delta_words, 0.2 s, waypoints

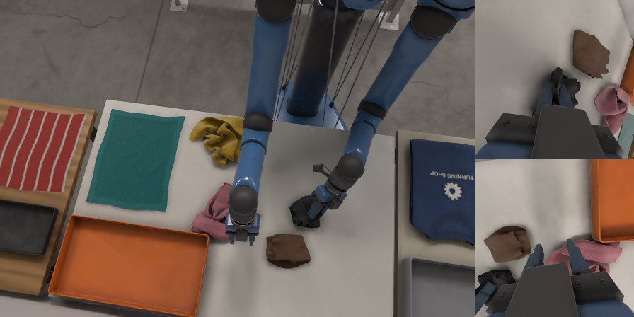R -2 1093 103, -2 94 -34, -100 0 5, 48. L 242 1170 193, -36 80 -48, -87 -47 -13, 15. Base. Camera 2039, -1 95 32, 100 1 0

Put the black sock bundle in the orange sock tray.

R right 0 open 32 L right 1 up 14 near 1 tipnear 1 tipright 1 close 5
